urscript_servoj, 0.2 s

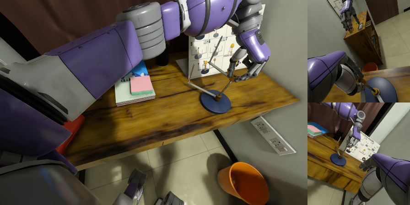R joints 129 111 -83 128 113 -50 -22, 400 -337 200, 21 15 -97, 79 56 26, 96, tips 15 -12 123, 21 106 124, 4 106 125, -13 107 122. L joints 123 5 -75 47 113 -85 -65, 585 -69 160, -2 -1 -100, 31 95 -1, 13, tips 15 -31 124, 23 -58 126, 7 -59 125, -10 -43 56. Torso joints 297. Base. Head 30 55. Camera 182 36 417, 50 29 -82, 50 -87 0
servoj([2.2500, 1.9300, -1.4470, 2.2340, 1.9793, -0.8767, -0.3912]) # right
rq_move(0) # right
set_thumb([0.015, -0.012, 0.123]) # right
set_index([0.021, 0.106, 0.124]) # right
set_middle([0.004, 0.106, 0.125]) # right
set_ring([-0.013, 0.107, 0.122]) # right
servoj([2.1422, 0.0848, -1.3004, 0.8181, 1.9714, -1.4838, -1.1413]) # left
rq_move(220) # left
set_thumb([0.015, -0.031, 0.124]) # left
set_index([0.023, -0.058, 0.126]) # left
set_middle([0.007, -0.059, 0.125]) # left
set_ring([-0.010, -0.043, 0.056]) # left
set_torso([0.297])
set_base([0.000, 0.000, 0.0000])
set_head([0.5237, 0.9590])

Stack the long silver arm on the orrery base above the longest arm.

servoj([2.1395, 0.0954, -1.3548, 0.8275, 2.0135, -1.4483, -1.1579]) # left
rq_move(254) # left
set_thumb([0.019, -0.059, 0.113]) # left
set_index([0.020, -0.041, 0.119]) # left
set_middle([0.006, -0.048, 0.119]) # left
set_base([0.000, 0.000, 0.0001])
